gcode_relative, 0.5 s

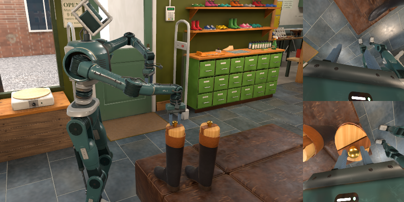R 563 -120 910, 0 1 -100, -96 -27 0, 40. L 384 251 1039, -1 0 -100, -34 -94 0, 70. Base. Camera 494 -1537 1557, -5 94 -34, 100 5 0

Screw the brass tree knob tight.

T1 G91 G1 X-0.2 Y-0.4 Z-0.6 A0.0 B-0.4 C60.0 S39.9
